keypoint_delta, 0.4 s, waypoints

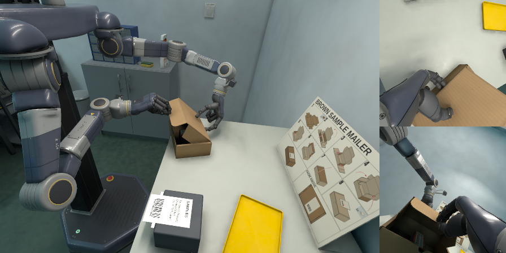R -67 371 644, 80 58 16, 57 -82 11, 0, tips 15 40 124, 23 50 125, 7 51 125, -10 40 63, -21 39 57. L 82 433 675, -78 53 -34, -60 -78 17, 56, tips 15 -10 124, 24 -81 125, 6 -83 126, -10 -40 66, -22 -39 59. Base. Camera 1319, 3 56 83, 100 -6 0

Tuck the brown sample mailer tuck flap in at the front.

R495534497514481506510478505t500506498i499498500m500497499r500500500l500500500 L485495505512520489516507496t499500500i500500499m500508499r500500500l500500500 B500500500
